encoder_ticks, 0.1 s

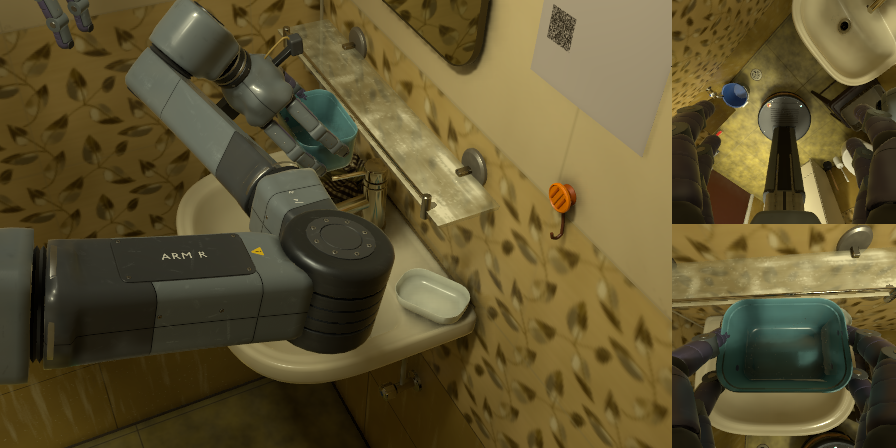R joints 67 55 -77 111 36 -93 -170, 721 -311 1178, 48 -41 -77, -70 -71 -6, 119, tips 22 -69 176, 22 69 176, -22 67 176, -22 -67 176. L joints 120 32 -98 90 -65 98 -32, 534 17 1397, 0 0 -100, 0 -100 0, 151, tips 22 88 176, 22 -88 176, -22 -88 176, -22 88 176. Torso joints 829. Camera -205 -673 1905, 70 24 -68, 34 -94 2
2806,2669,1176,3316,2460,987,117,119,22,-69,176,22,69,176,-22,67,176,-22,-67,176,3410,2410,931,3072,1310,3161,1686,151,22,88,176,22,-88,176,-22,-88,176,-22,88,176,829

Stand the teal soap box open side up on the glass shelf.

2870,2669,1142,3288,2498,989,85,104,22,-51,177,23,42,177,-21,42,176,-21,-43,176,3410,2410,932,3072,1310,3161,1686,151,22,88,176,22,-88,176,-22,-88,176,-22,88,176,829
